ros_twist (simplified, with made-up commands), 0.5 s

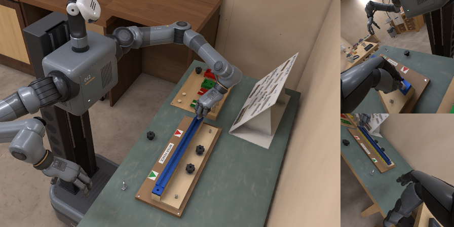R 339 -420 182, 0 0 -100, 91 42 0, 96, tips 17 -13 122, 29 106 123, 6 107 125, -18 107 121. L 517 213 89, -12 -2 -99, 31 95 -6, 0, tips 17 -42 124, 24 -57 125, 6 -51 124, -13 -42 59. Camera 907 -858 1179, -32 64 -70, 86 50 6

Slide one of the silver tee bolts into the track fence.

right_twist: {linear: {x: 0.000, y: 0.000, z: 0.000}, angular: {x: 0.00, y: 0.00, z: 0.00}}
right_gripper: {position: 0.096}
right_thumb: {thumb_x: 0.000, thumb_y: 0.000, thumb_z: 0.000}
right_index: {index_x: 0.000, index_y: 0.000, index_z: 0.000}
right_middle: {middle_x: 0.000, middle_y: 0.000, middle_z: 0.000}
right_ring: {ring_x: 0.000, ring_y: 0.000, ring_z: 0.000}
left_twist: {linear: {x: -0.006, y: -0.010, z: -0.001}, angular: {x: 0.00, y: -0.01, z: 0.29}}
left_gripper: {position: 0.000}
left_thumb: {thumb_x: 0.000, thumb_y: 0.000, thumb_z: 0.000}
left_index: {index_x: 0.000, index_y: 0.000, index_z: 0.000}
left_middle: {middle_x: 0.000, middle_y: 0.000, middle_z: 0.000}
left_ring: {ring_x: 0.000, ring_y: 0.000, ring_z: 0.000}
